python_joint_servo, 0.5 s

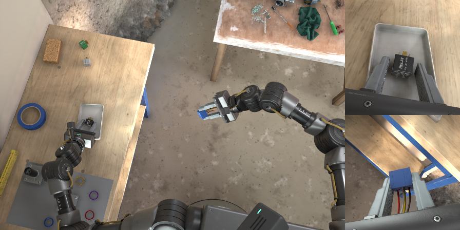R joints 82 -4 -84 72 -49 16 -161, 498 221 124, -20 75 -63, 58 61 54, 29. L joints -36 51 53 100 -55 -7 -122, 386 674 23, 79 1 -61, 0 -100 0, 42. Torso joints 711. Camera 34 254 1423, 31 6 -95, 21 -98 0
right.servo_j([1.435, -0.062, -1.460, 1.250, -0.863, 0.280, -2.817])
right.gripper.move(0.029)
left.servo_j([-0.624, 0.882, 0.922, 1.737, -0.953, -0.122, -2.127])
left.gripper.move(0.042)
torso.move(0.711)

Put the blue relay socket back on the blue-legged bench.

right.servo_j([1.435, -0.061, -1.460, 1.251, -0.863, 0.280, -2.817])
right.gripper.move(0.000)
left.servo_j([-0.682, 0.909, 1.037, 1.803, -1.025, -0.105, -2.037])
